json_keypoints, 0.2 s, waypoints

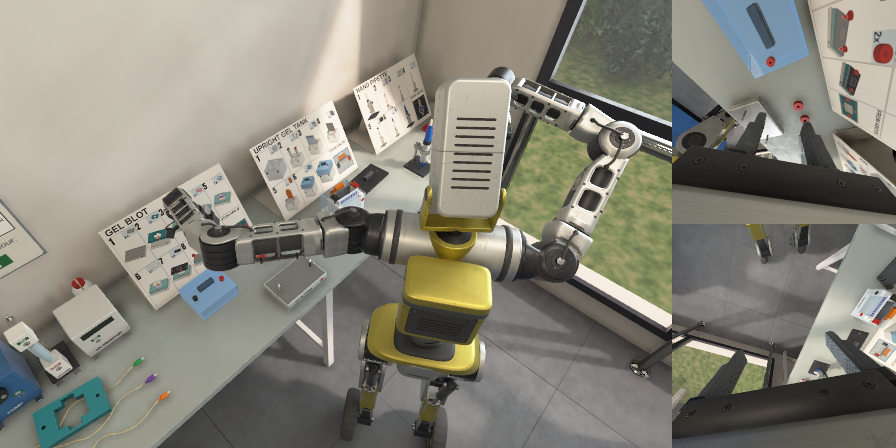R 398 -68 435, 0 0 -100, 0 100 0, 110. L 124 633 183, 14 -34 -93, 93 36 0, 49. Base. Camera -569 129 1163, 64 14 -75, 20 -98 0
{"right": {"points": [397.8, -68.1, 555.5, 397.7, -133.2, 435.5, 397.8, -3.2, 435.5]}, "left": {"points": [108.1, 673.8, 295.0, 156.5, 645.8, 183.3, 92.2, 620.8, 183.1]}, "base": [0.0, 0.0, 0.000]}

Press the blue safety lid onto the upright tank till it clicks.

{"right": {"points": [397.6, -67.9, 555.5, 397.6, -132.9, 435.5, 397.7, -2.9, 435.5]}, "left": {"points": [106.6, 673.9, 294.1, 155.1, 646.9, 182.3, 90.9, 621.3, 182.0]}}
